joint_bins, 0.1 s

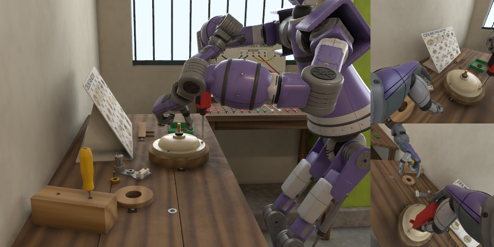R joints 102 22 -75 126 -130 95 -107, 419 51 254, 3 1 -100, 93 38 3, 36, tips 18 13 124, 29 62 125, 7 65 124, -10 43 55. L joints 71 61 -44 86 106 -66 -9, 517 259 187, -25 -43 -87, -88 48 1, 48, tips 15 -4 124, 15 -89 125, 6 -43 74, -10 -40 66. Torso joints 457. Base. Camera 574 1307 509, -8 -95 -29, -100 8 1

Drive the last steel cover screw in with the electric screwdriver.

128 128 128 128 128 128 128 56 128 128 128 128 128 128 128 128 128 128 128 128 128 128 128 128 128 128 128 126 128 128 128 128 128 128 128 128 128 128 128 128 128 128 128 128
